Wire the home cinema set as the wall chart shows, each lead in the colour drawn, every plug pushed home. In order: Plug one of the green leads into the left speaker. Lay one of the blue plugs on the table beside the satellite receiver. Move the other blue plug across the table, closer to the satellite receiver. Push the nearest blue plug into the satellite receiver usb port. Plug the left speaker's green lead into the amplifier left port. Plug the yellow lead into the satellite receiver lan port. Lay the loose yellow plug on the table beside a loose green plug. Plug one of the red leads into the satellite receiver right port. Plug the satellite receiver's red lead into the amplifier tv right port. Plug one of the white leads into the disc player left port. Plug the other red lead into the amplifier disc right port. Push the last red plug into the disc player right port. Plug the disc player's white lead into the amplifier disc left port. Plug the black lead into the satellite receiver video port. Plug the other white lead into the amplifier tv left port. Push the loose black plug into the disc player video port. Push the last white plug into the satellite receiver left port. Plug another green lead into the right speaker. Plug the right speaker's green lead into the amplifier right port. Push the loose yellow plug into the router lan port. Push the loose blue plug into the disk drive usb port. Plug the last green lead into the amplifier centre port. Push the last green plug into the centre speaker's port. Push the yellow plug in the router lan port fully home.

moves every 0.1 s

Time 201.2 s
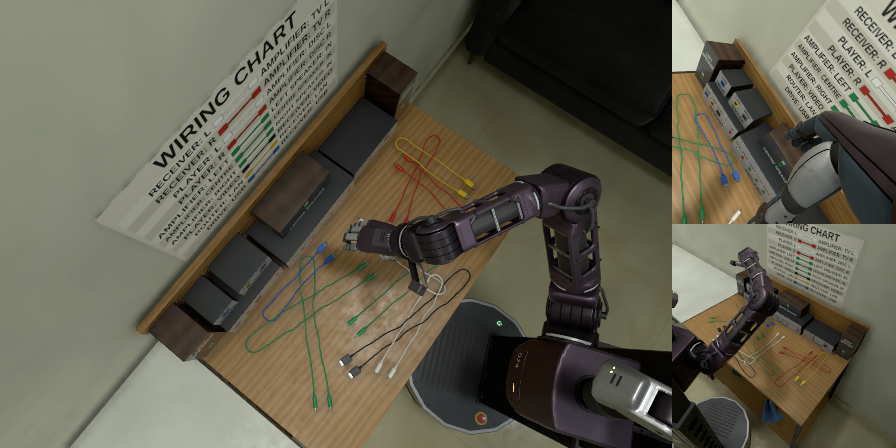C575 R517709290500600500404500528080t513490603i518589604m503590605r489590602l476588586e602675310

R500500499
Rm500499500
Ri498500500m500484499r500491501l500498501
R501499498i496500500m500463488r500464495l502480506
Ri496500500m501453468r502446473l505455497
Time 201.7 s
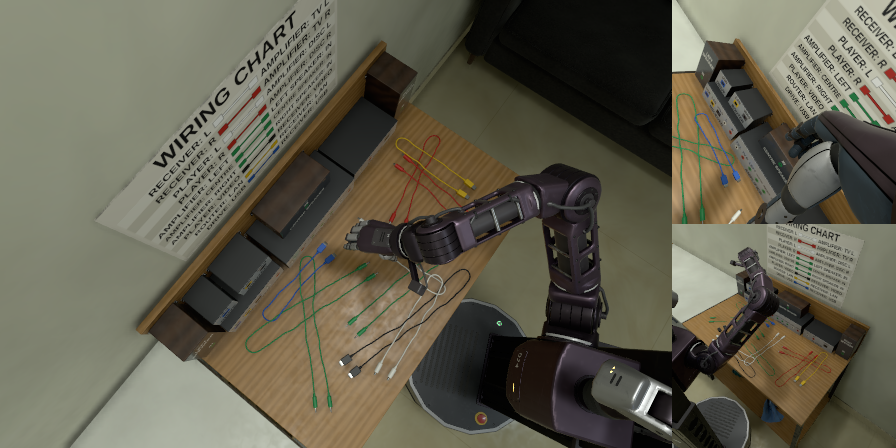C575 R517709290500600500404500528073t513490603i515589604m503562599r489565601l477575591e602676310

Ri497500500m502465463r502457456l506449473
Rl503468461
Rm501496489l502490471
Rm500499494l501499488
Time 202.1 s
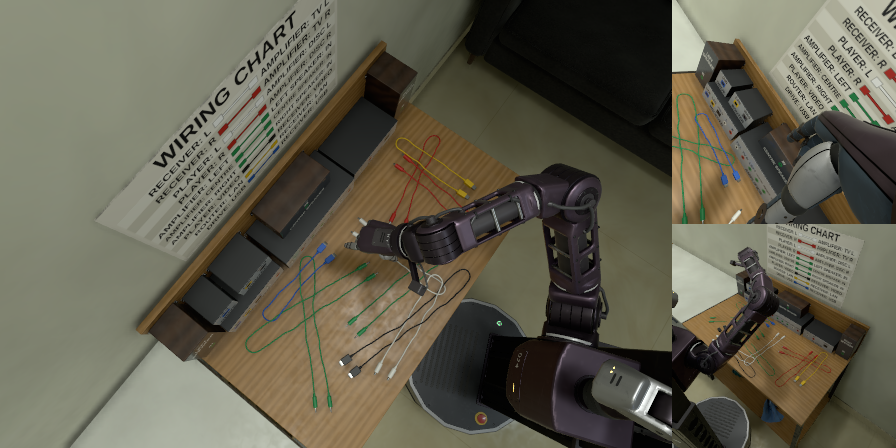C575 R518709290500600500404500528060t513489603i513589604m505537566r491533559l482533554e602675310

Rr500500496l501500495
Rm500500497r500500498l500500498
R499500497r500500498l500500498
R498500495499500501500r500500499l500500499
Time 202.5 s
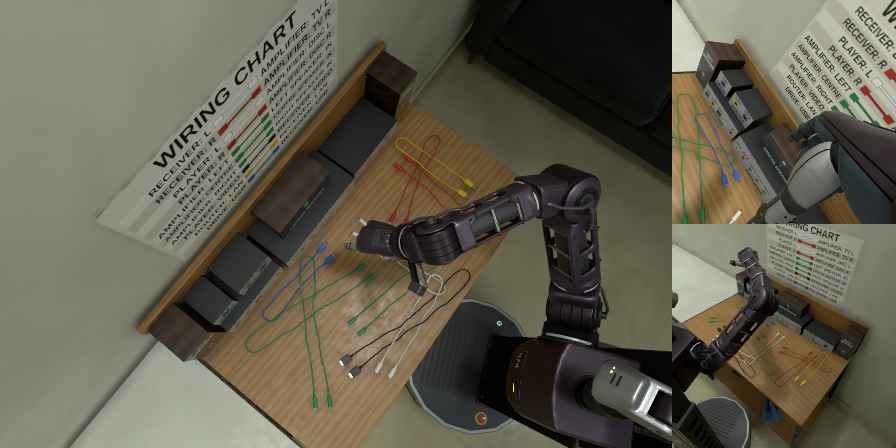C575 R517709290500600500404500528061t513489603i513589604m505537563r491533557l482532551e602675310

R496499492498500501500
R495499489497499501500e494504501
R494499486496499502500r500501499e492506503
R493499484494499503500e492507502
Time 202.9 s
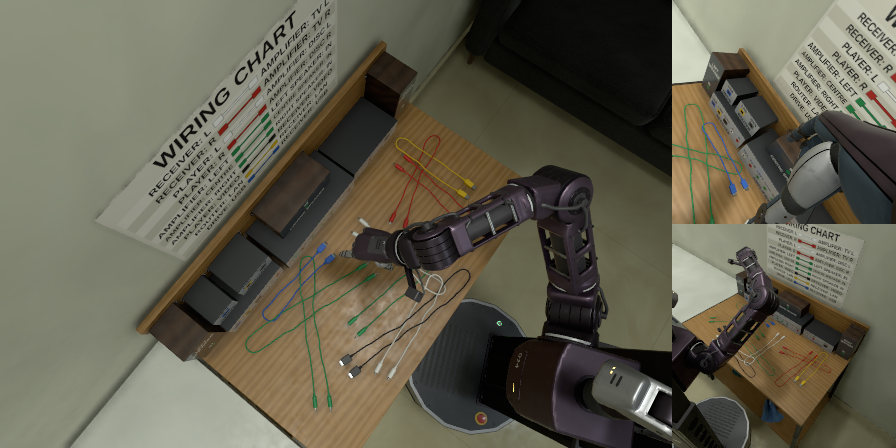C575 R515709285498600494404499527061t513489603i513589604m505537563r491534556l482532550e599677310

R492498481493499503500e490507501
R491498478492499503500e488508501
R490497476491500503500e487509501
R490496474489500503500e486511501
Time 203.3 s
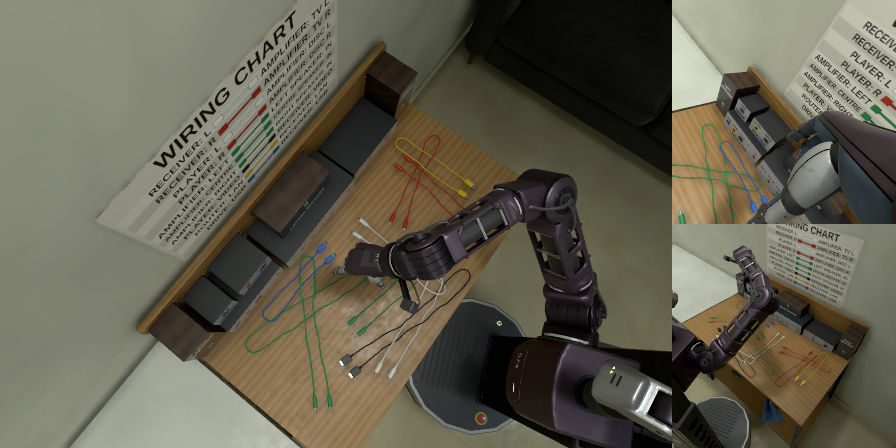C575 R510708275494598482404499527061t513489603i513589604m505537563r491534555l482532550e594680310

R490496473488499503500e485513501
R490495472486499503500e484514502
R490493471484500503500e483516502
R491492472483501502500e483518502
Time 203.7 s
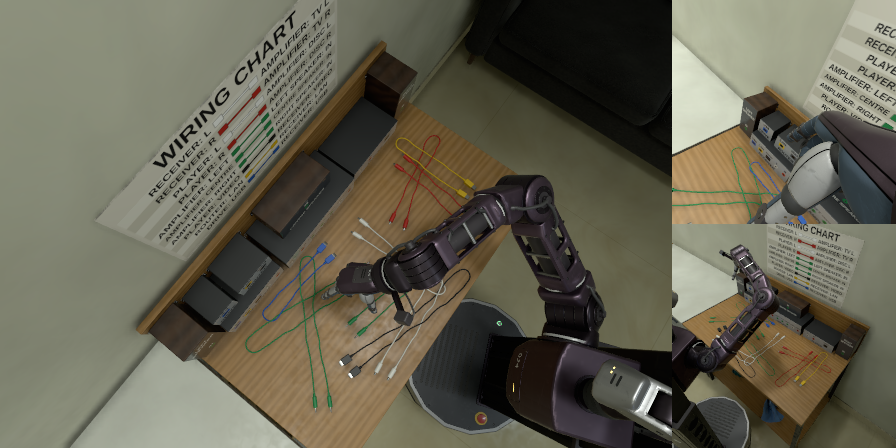C575 R506706263490591461404501526061t513489603i513589604m505537563r491534555l482532550e587686311

R492490473481501502500e483520501
R492488475479501501500e483522501
R492487477477502500500e483525502
R492485481475503500500e484526502
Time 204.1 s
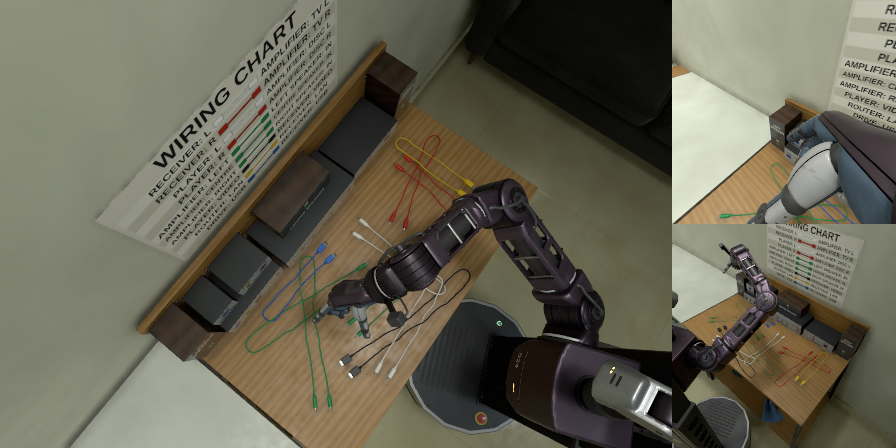C575 R502700252488574434404509528061t513489603i513589604m505537563r491534555l482532550e579695311

R492483486472503499500e484529502
R491482493471504498500e485532502
R490482500469505496500e485534501
R489483507467506494500e488536501
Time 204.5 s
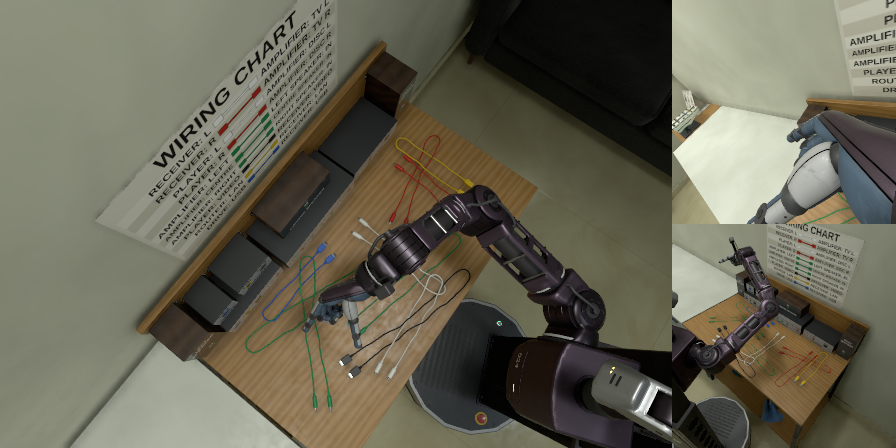C575 R497691250485539409407526527061t513489603i513589604m505537563r491534555l482532550e573708311

R488485516466507493500e490537501
R487489526464508492500e493540502
R487493536463508492500e495542502
R488496541467507497500
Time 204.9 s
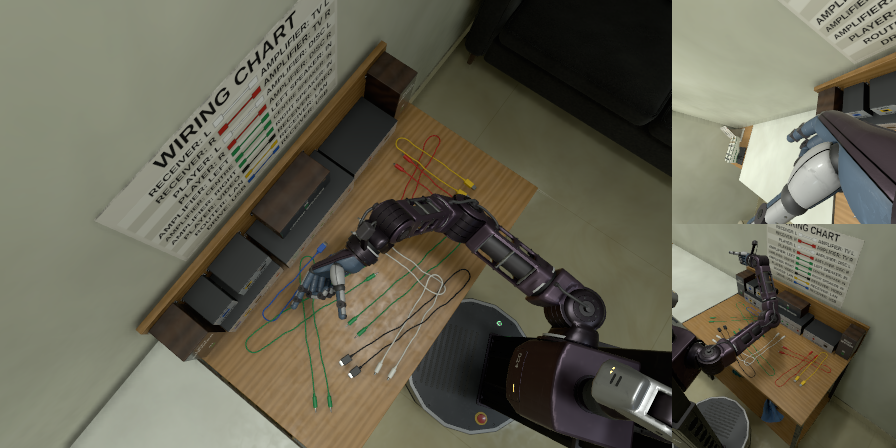C575 R491685263476490404414548517061t513489603i513589604m505537563r491534555l482532550e569725312

R492495535480506513500
R500489521498506532500e491545485
R507483508514509544500e486544475
R509484502521514546500e491534479
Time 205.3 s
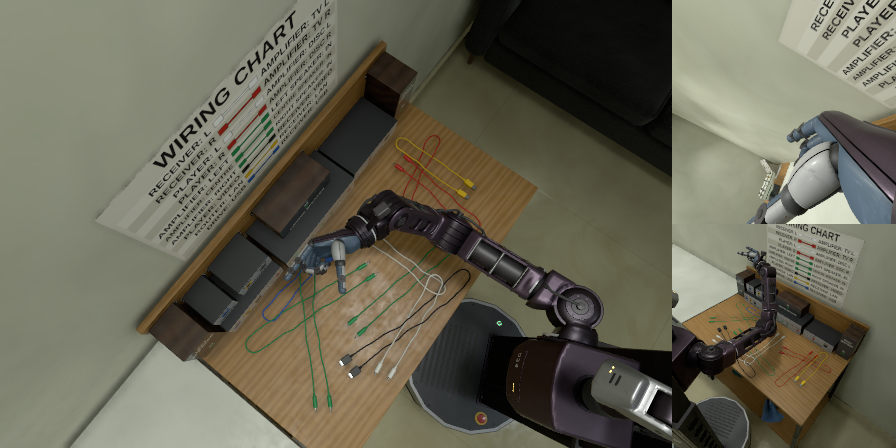C575 R491680272474480406404502526061t513489603i513589604m505537563r491534555l482532550e567741308

R513482504523519546500e495526484
R515484510523523544500e496525484
R514487516523528541500e498525484
R514490522522533538500e499525483
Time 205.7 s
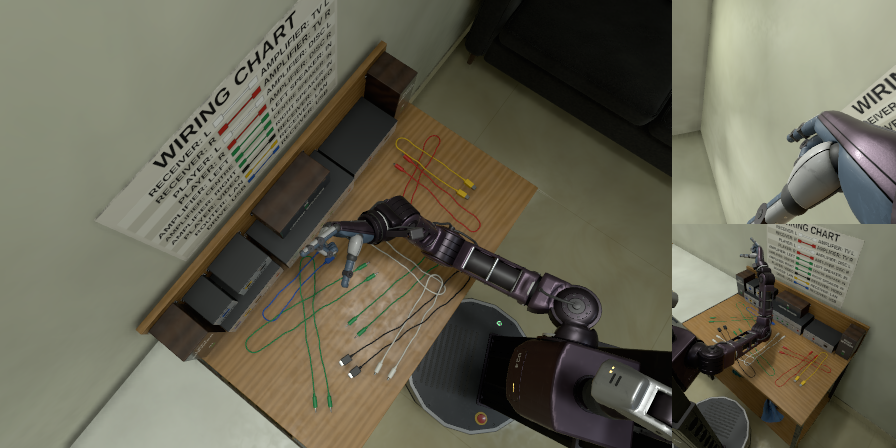C575 R496674279449488415439436546061t513489603i513589604m505537563r491534555l482532550e565752301

R516492528521538535500e500525482
R518495534520543532500e501526481
R521499540519547527500e502525481
R524503546517551522500e503524481
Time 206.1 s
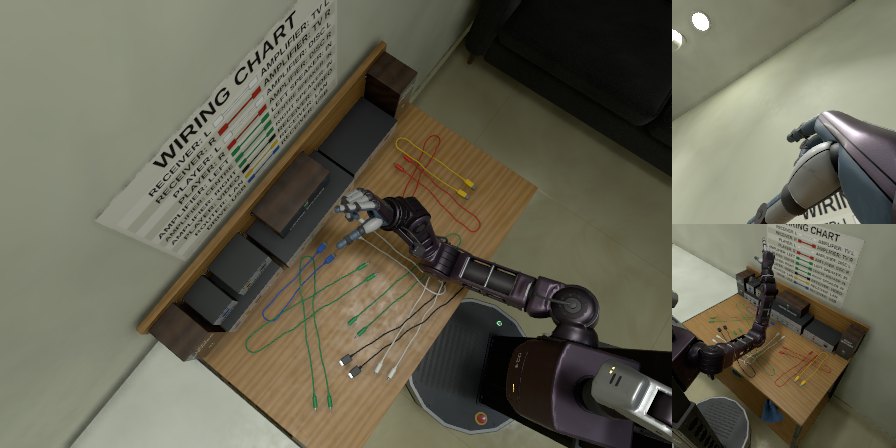C575 R503673297412477458505408540061t513489603i513589604m505537563r491534555l482532550e566763294

R528508551515555517500e505524481
R533513553513557512500e506523480
R538519554511559507500e506522479
R545526557508561502500e507522479
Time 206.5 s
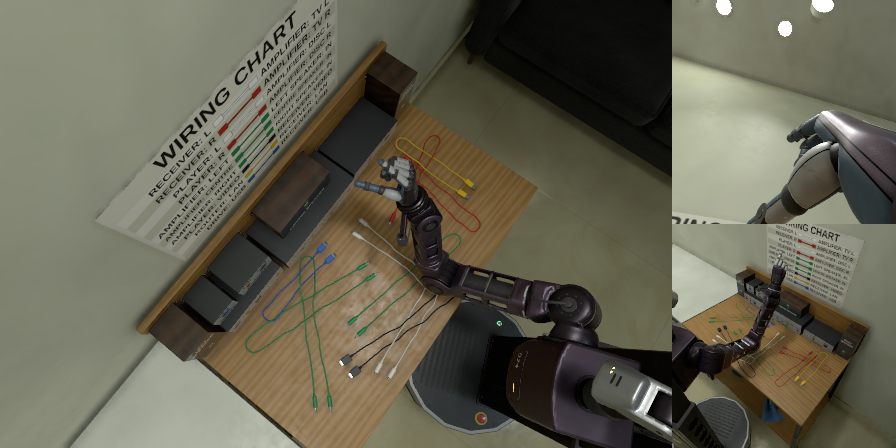C575 R518680324412465533538407501061t513489603i513589604m505537563r491534555l482532550e569773286

R552538565501558498500e509522480
R553554576488540499500e511520483
R543561575476511508500e509513489
R538556566471490523500e503505493
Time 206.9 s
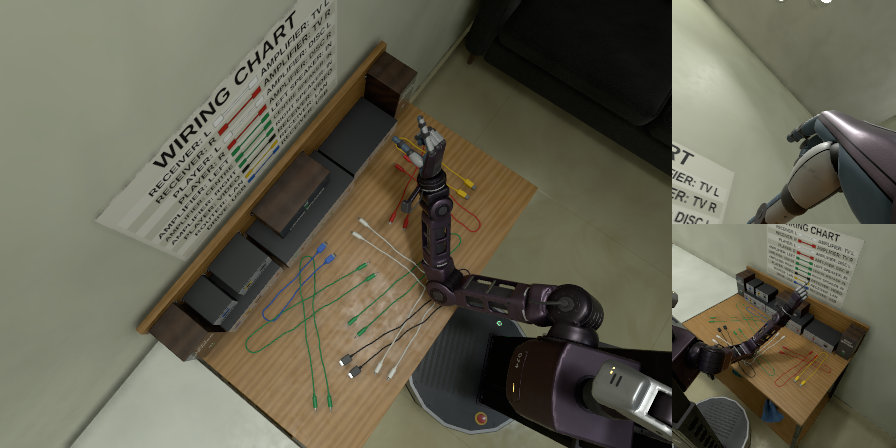C575 R540703357436474572542410506061t513489603i513589604m505537563r491534555l482532550e574782280

R546550557469487537500
R564555554466495547500
R580569550462507552500e490492487
R582584542459516549500e485485490
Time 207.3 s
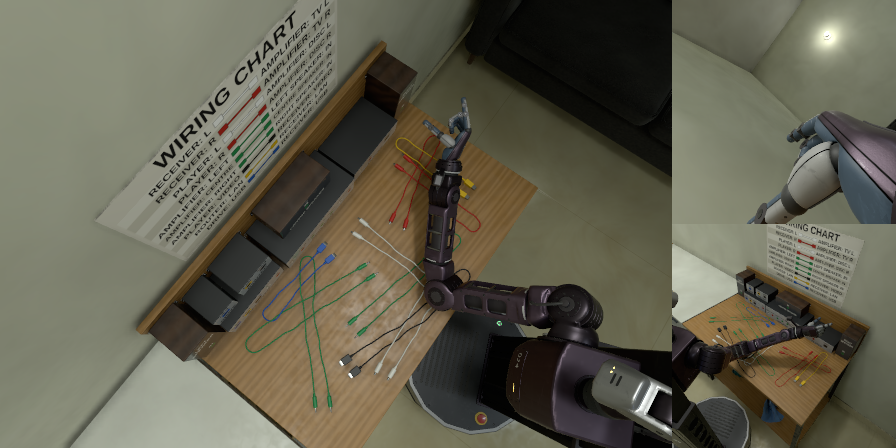C575 R570731380454475585587469538061t513489603i513589604m505537563r491534555l482532550e572781276

R570587531460523537500e479475498
R552574520463526521500e474464507
R536557510467524508500e474457513
R522546502469520503500e478455515
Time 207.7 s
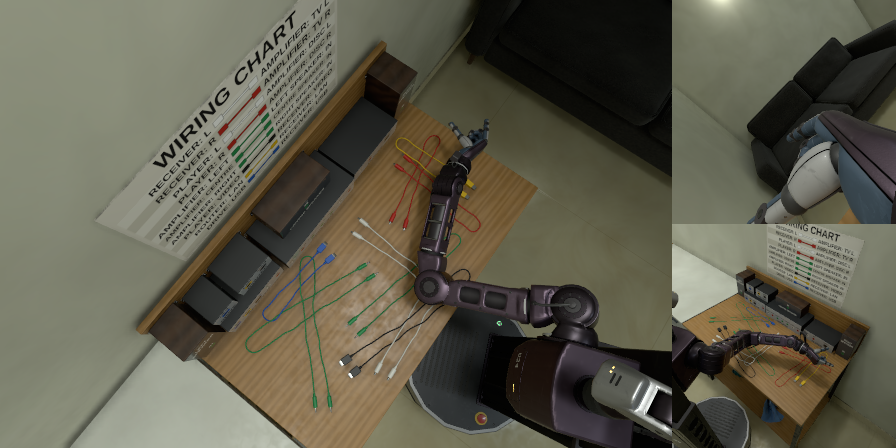C575 R592763389491516598599507508061t513489603i513589604m505537563r491534555l482532550e563769277

R511540496471516502500e482454515
R502534491473512501500e485455513
R495529487475508500500e488457511
R489524485476505500500e492460511
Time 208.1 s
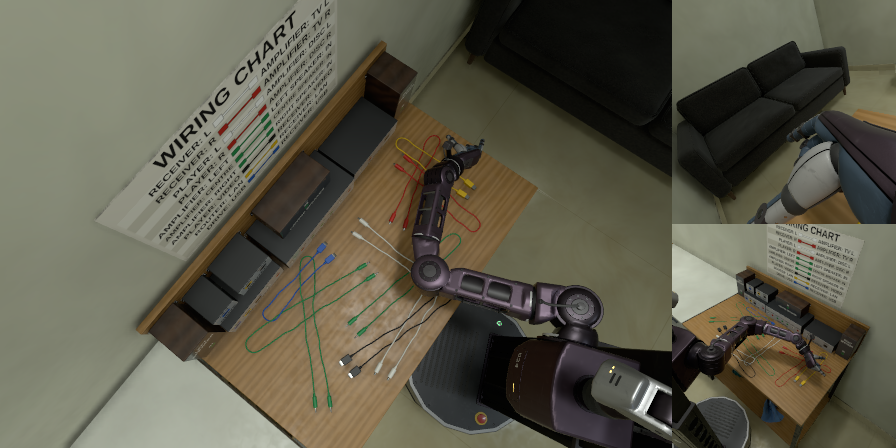C575 R593779384506552585599506490061t513489603i513589604m505537563r491534555l482532550e557750282

R484518484478503500500e494460508
R481512484481501500500e497463509
R479507484483500500500e498466506
R478503485486498500500e499468505
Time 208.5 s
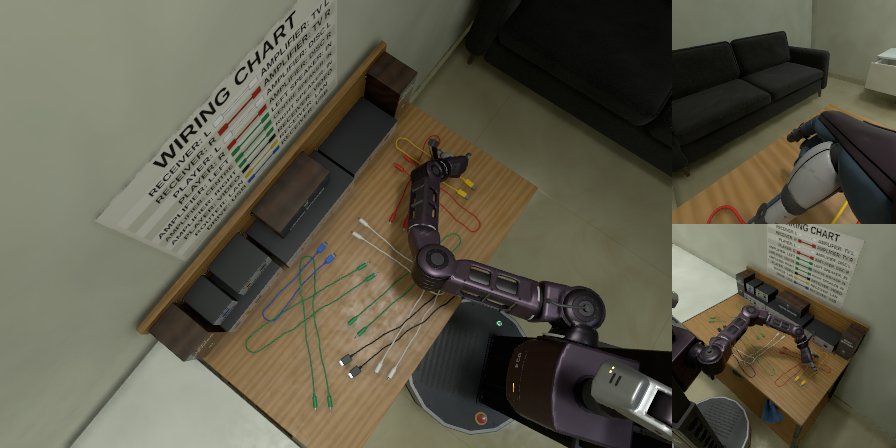C575 R584786377507574567599503487061t513489603i513589604m505537563r491534555l482532550e555735285

R477499487488497500500
R477495489489496500500e502474504
R479495490491496499500e503475504
R481493491493496500500e503478505
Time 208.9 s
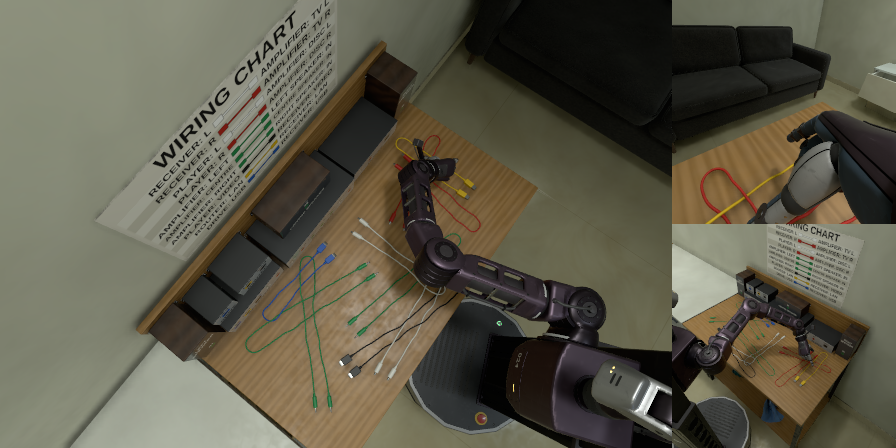C575 R574784372504583556600500493061t513489603i513589604m505537563r491534555l482532550e555724286

R483492492494496500500e503481502
R485491493496496500500e503483502
R487492495497497500500e503487502
R490494496498497500500e502491502
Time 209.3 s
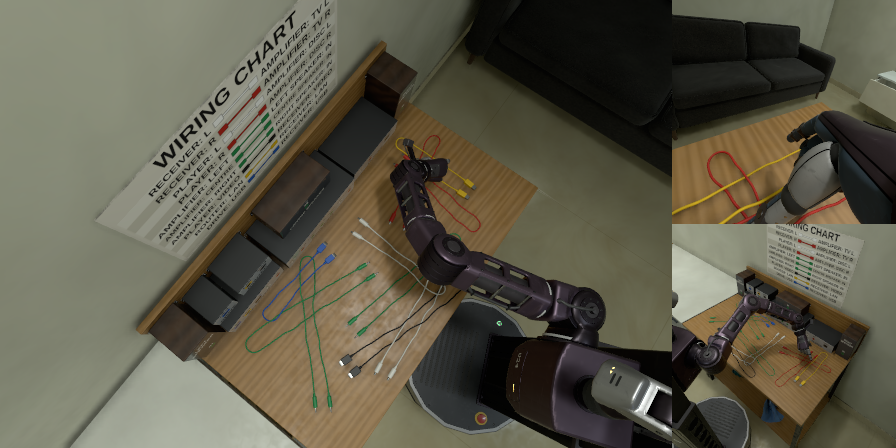C575 R568781370501586551600500498061t513489603i513589604m505537563r491534555l482532550e556717287

R493495497498498500500
R496496497
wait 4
R501499499
R501498498
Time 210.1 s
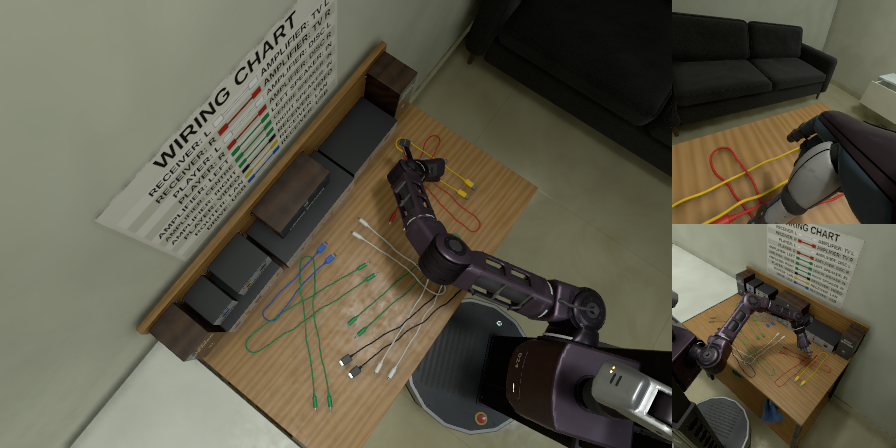C575 R566780369501587550600500499061t513489603i513589604m505537563r491534555l482532550e557715287

hold
hold
R502499498t500501500i500499500
R506495495t500512501i500489501e502490499
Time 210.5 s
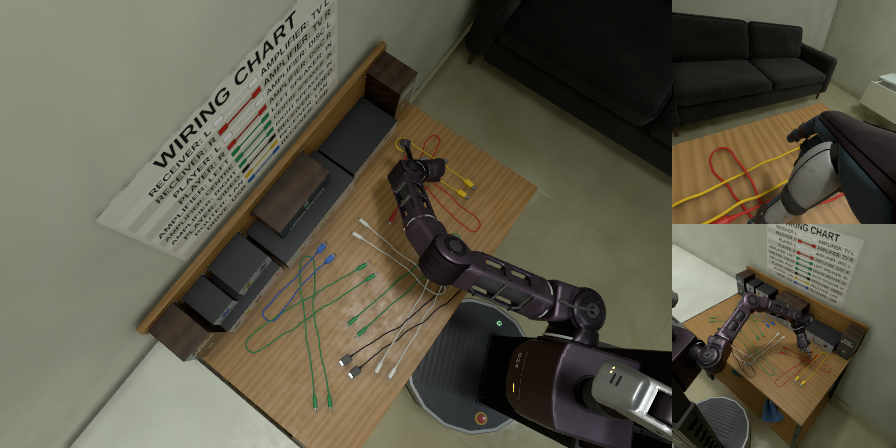C575 R566780369501587550600500499060t513490603i513588604m505537563r491534555l482532550e557714287

R510491492t500512501i500484501e504481497
R514488489t500514501i500485501e505477495
R515488488t500513500i500487500e505478493
R510491492t500513500i500487500e504486496
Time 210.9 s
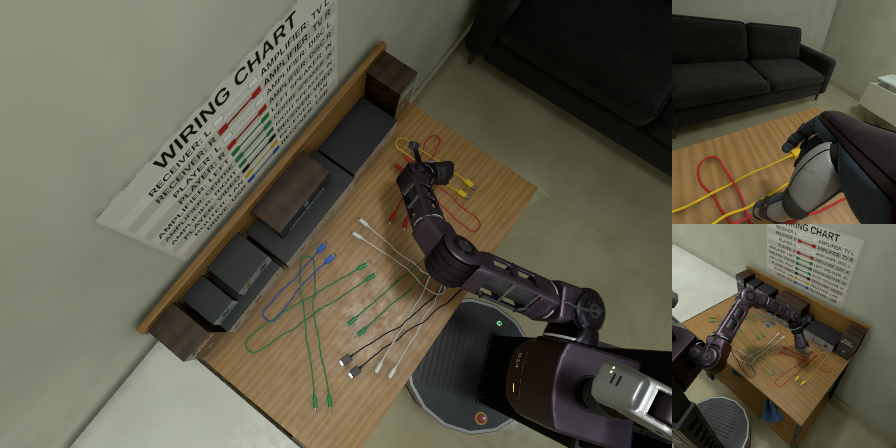C575 R572776365500587550600500500035t513506605i513570605m505537563r491534555l482532550e558706284

R504496496500500500500t500512500i500488500
Rt500510500i500489500
Rt500508500i500495500
Rt500499500
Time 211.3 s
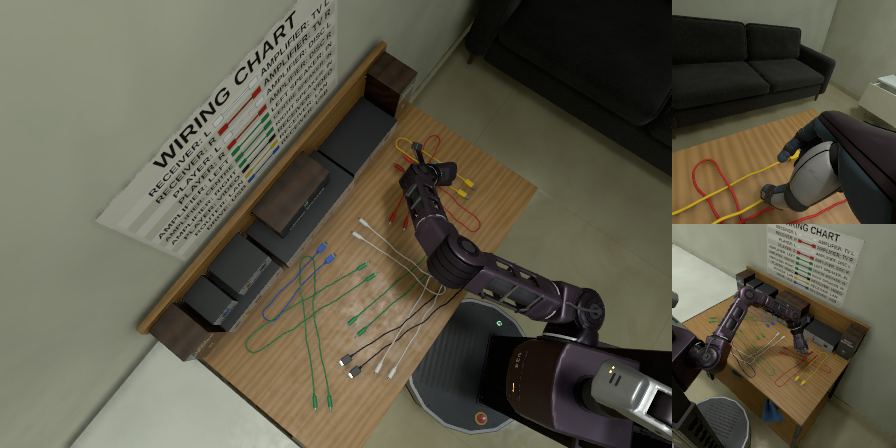C575 R572775364500587550600500500015t513519605i513557605m505537563r491534555l482532550e559704284

Rt501513496i502484495m500500498r500500499l500501498 B502501503
Rt500504499i500495499m500500499r500499500l500500499 B506505512
Rt501520494i502483494m500500498r500500499l500500499 B512512524
Rt499497502i498508503m500500501r500500501l500500501 B518518536
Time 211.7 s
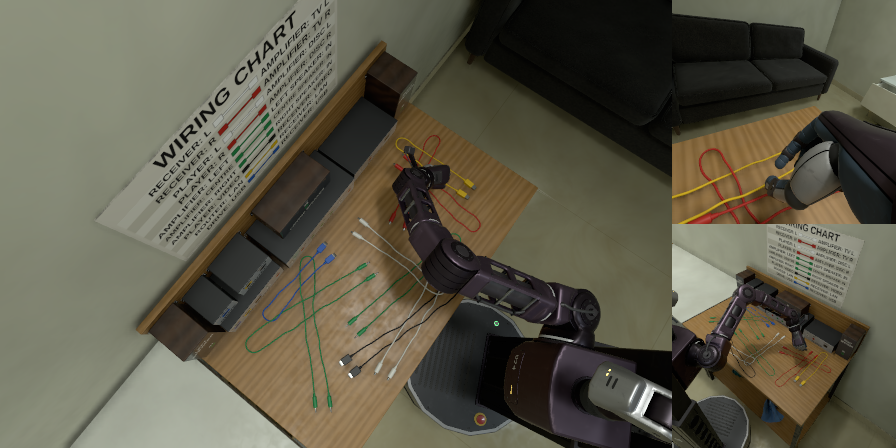C575 R565775361498587550600500503001t513528603i514547603m505537561r492533555l482533549e553704279

Rt501507499i501495499m500500499r500500499l501500500 B524524548
Rt499491503i498511503m500500502r500500501l501500501 B529528558
Ri499507501m500500501 B532532565
B534535570
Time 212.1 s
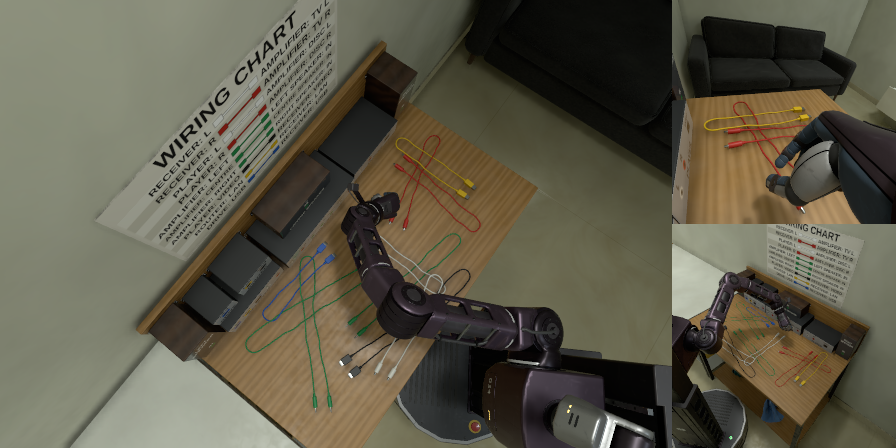C575 R526775338490587549598500520005t513526604i513552605m505537562r492534555l482533550e529704256

B535537573
B536538575
B536537574
B534535570
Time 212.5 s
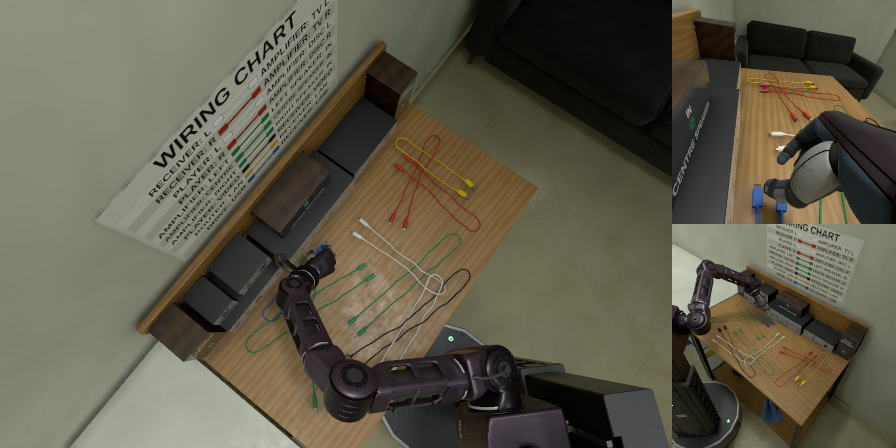C575 R482775298480587546591500542010t512523605i513555605m505537562r492534556l482533550e504704220

B531532565
B528528557
B524523549
B518518537
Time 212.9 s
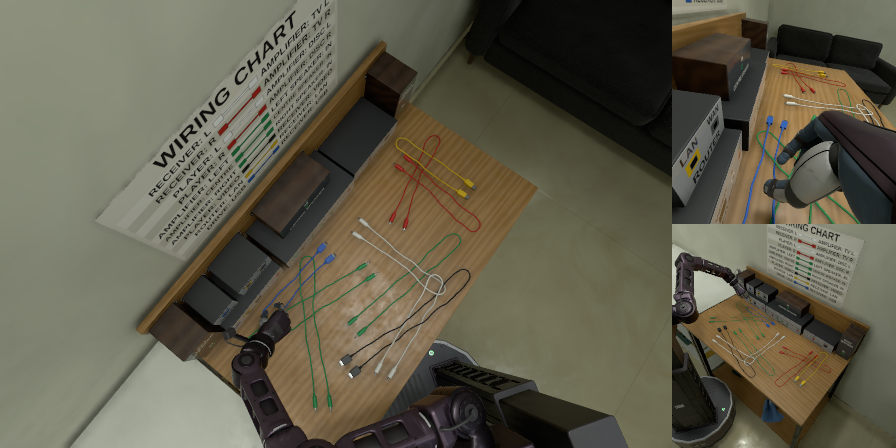C575 R455775260472587541582499557010t512523605i513555605m505537562r492534556l482533550e491704187

B512512524
B506506512
hold
hold
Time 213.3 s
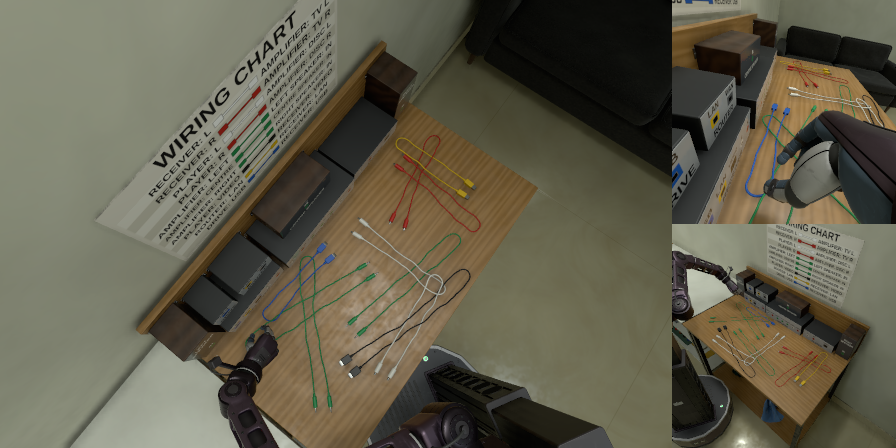C575 R450775250470587540579500561010t512523605i513555605m505537562r492534556l482533550e488704178

hold
hold
hold
hold
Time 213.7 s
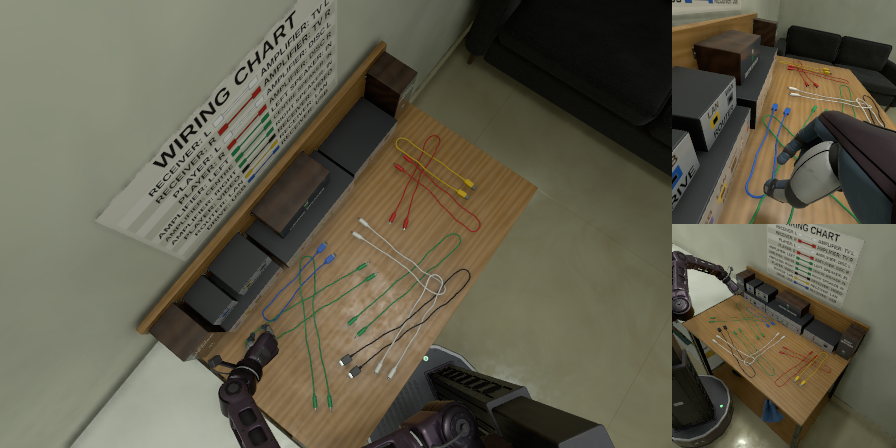C575 R450775250470587540579500561010t512523605i513555605m505537562r492534556l482533550e488704179

hold
R509501504500503500500
R518503509500507500500e498497508
R526505515500512500500
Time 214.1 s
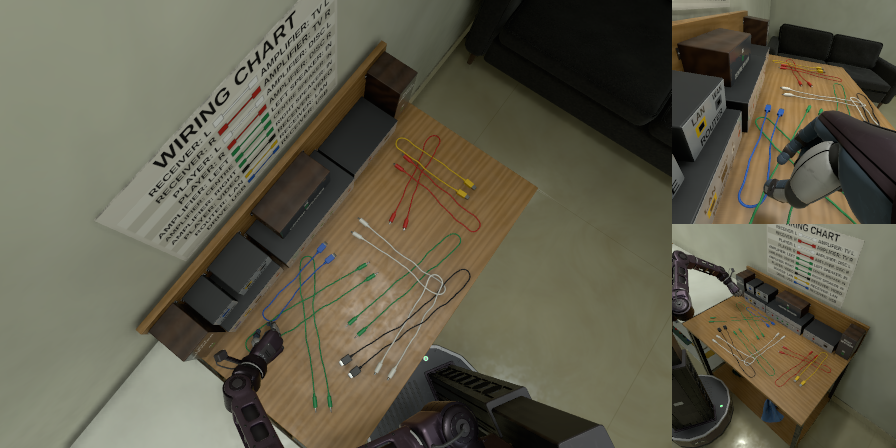C575 R455776253473587542583500555010t512523605i513555605m505537562r492534556l482533550e488704180

R532507518500515500500
R533508518500517500500
R531507517500518500500
R530506517500519500500
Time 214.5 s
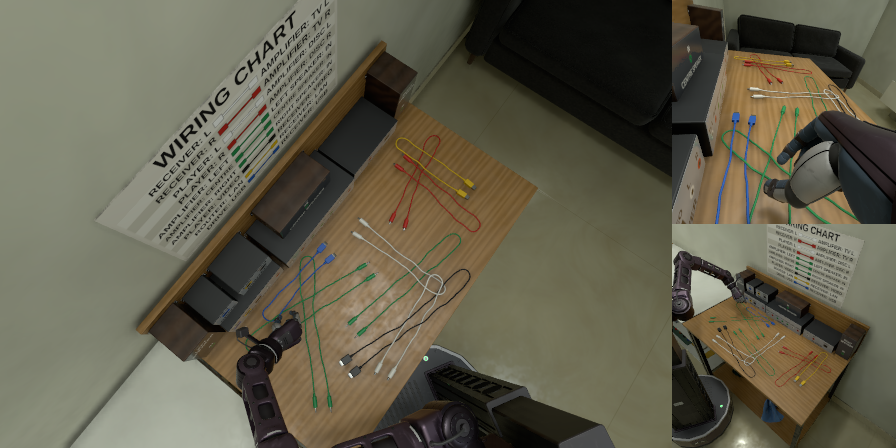C575 R468779261484587547595500532010t512523605i513555605m505537562r492534556l482533550e486705186

R529506516500519500500
R528506515500519500500
R527506515500519500500
R526506516500518500500
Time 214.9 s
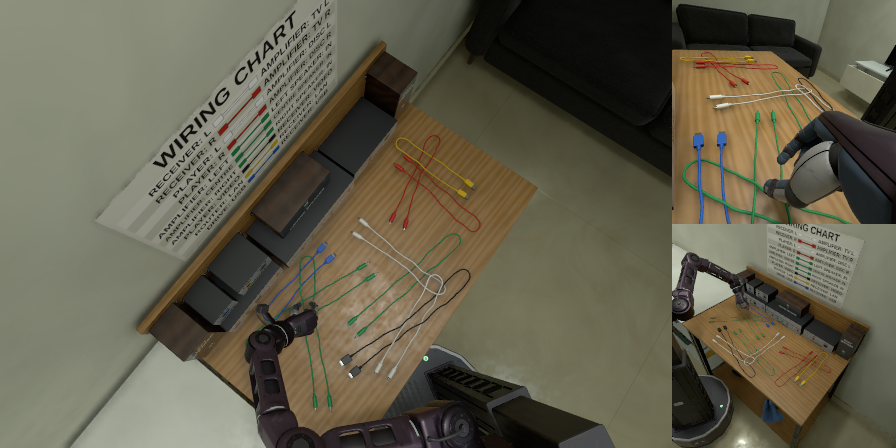C575 R481782268498587550600500504010t512523605i513555605m505537562r492534556l482533550e484707194

R526506516500518500500
R527505515500519500500
R527506515500519500500
R527506516500518500500e499507531
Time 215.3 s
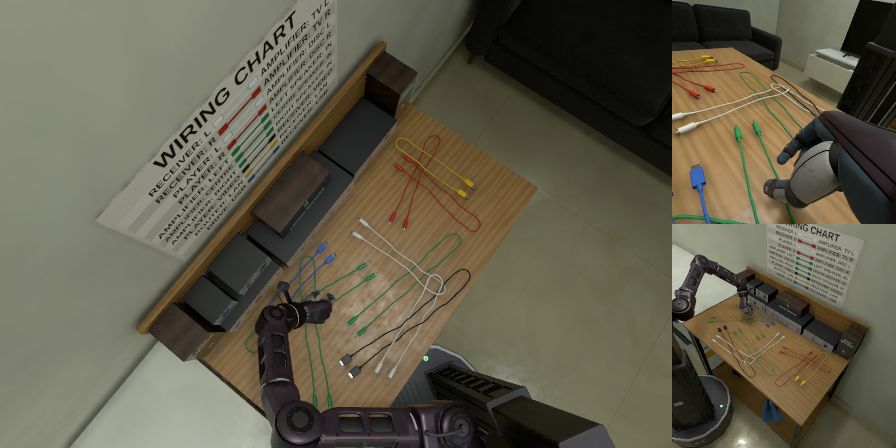C575 R492785275512587548597500476010t512523605i513555605m505537562r492534556l482533550e482710205

R527506516500518500500e501505533
R529506517500518500500
R530507518500518500500
R532509519500518500500
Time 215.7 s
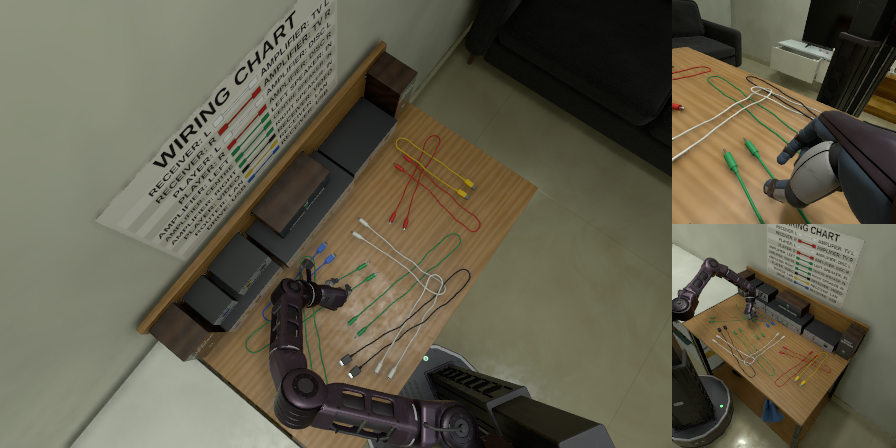C575 R505789283525587543587500451010t512523605i513555605m505537562r492534556l482533550e483713219

R531511519501517500500
R525513516501513500500
R516514512500509500500
R508509506500505500500
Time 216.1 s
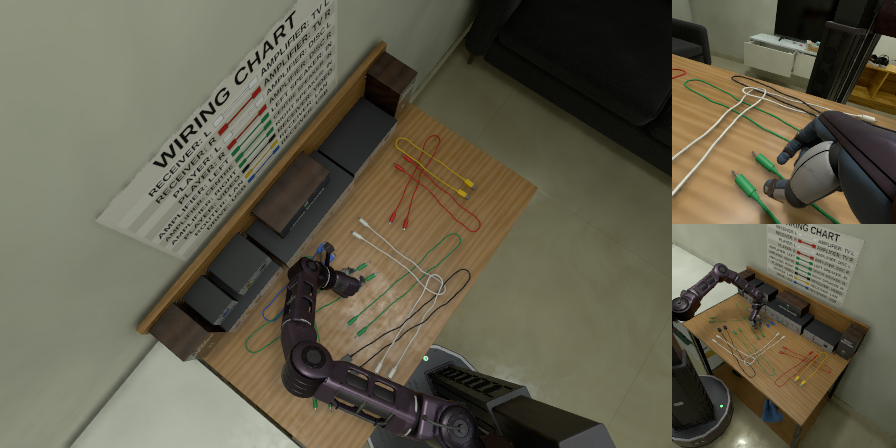C575 R515794290532587538577500436010t512523605i513555605m505537562r492534556l482533550e486719232

hold
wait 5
R500500499
hold
hold
